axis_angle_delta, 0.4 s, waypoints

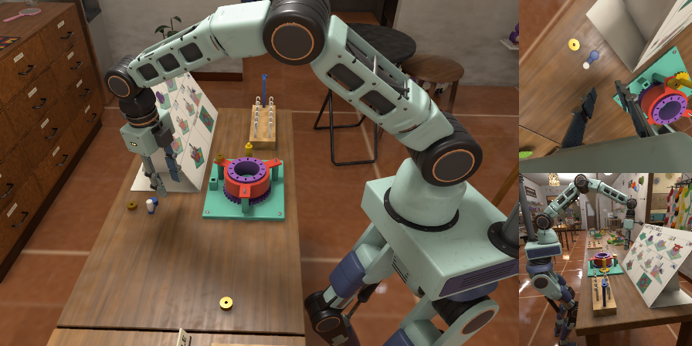R 523 -287 965, -13 -3 -99, -72 -69 12, 45. Base. Camera 532 463 1573, -24 -74 -63, -95 30 0

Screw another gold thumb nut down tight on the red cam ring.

position: 6.8 -2.7 -2.0; rotation: 0.14 0.09 0.99 40.9
